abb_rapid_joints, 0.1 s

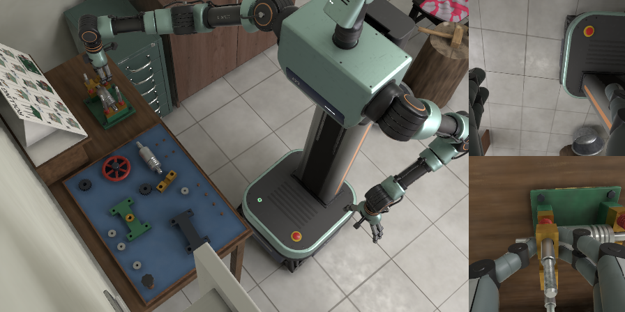R joints 30 53 46 48 -88 -120, 461 -681 916, 7 3 -100, 7 100 4, 15, tips 0 -16 145, 12 16 146, -12 17 146. L joints -57 21 118 13 -60 101, 92 309 714, 0 0 -100, 0 -100 0, 126, tips 0 75 145, 12 -74 147, -12 -74 147. Torso joints 772. Base. Camera 882 443 2446, -32 -33 -89, -74 67 2
T_ROB_R: MoveAbsJ [30.1,53.4,46.3,47.8,-87.8,-119.8], vmax, fine, tool0;
T_ROB_R: g_MoveTo 15.4;
T_ROB_R: Set_thumb [0.0,-16.1,144.7];
T_ROB_R: Set_index [11.5,16.0,145.7];
T_ROB_R: Set_middle [-11.5,16.7,146.4];
T_ROB_L: MoveAbsJ [-56.6,21.2,117.6,13.4,-60.0,101.2], vmax, fine, tool0;
T_ROB_L: g_MoveTo 126.1;
T_ROB_L: Set_thumb [0.0,75.1,145.4];
T_ROB_L: Set_index [11.5,-74.1,146.5];
T_ROB_L: Set_middle [-11.5,-74.1,146.5];
Set_torso [771.9];
Set_base [0.0,0.0,0.0];

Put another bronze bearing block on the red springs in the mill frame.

T_ROB_R: MoveAbsJ [30.2,52.6,45.1,47.3,-86.4,-120.3], vmax, fine, tool0;
T_ROB_R: g_MoveTo 0.4;
T_ROB_R: Set_thumb [0.0,5.8,133.8];
T_ROB_R: Set_index [11.5,-0.5,138.9];
T_ROB_R: Set_middle [-11.5,-2.8,138.4];
T_ROB_L: MoveAbsJ [-56.6,21.3,117.5,13.4,-59.9,101.2], vmax, fine, tool0;
